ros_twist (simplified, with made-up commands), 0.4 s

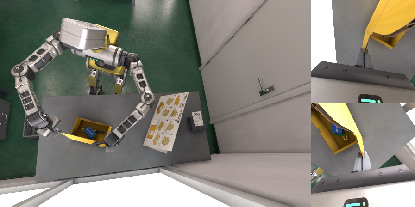R 576 -79 178, 13 20 -97, 97 -24 7, 2. L 577 236 178, 10 -10 -99, -97 -24 -8, 2. Base. Camera 614 327 1268, -33 11 -94, -23 95 19

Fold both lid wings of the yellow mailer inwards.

right_twist: {linear: {x: -0.074, y: 0.061, z: -0.003}, angular: {x: 0.13, y: 0.03, z: -1.85}}
right_gripper: {position: 0.000}
left_twist: {linear: {x: -0.070, y: -0.060, z: -0.003}, angular: {x: -0.15, y: 0.01, z: 1.87}}
left_gripper: {position: 0.000}
cmd_vel: {linear: {x: 0.000, y: 0.000}, angular: {z: 0.000}}
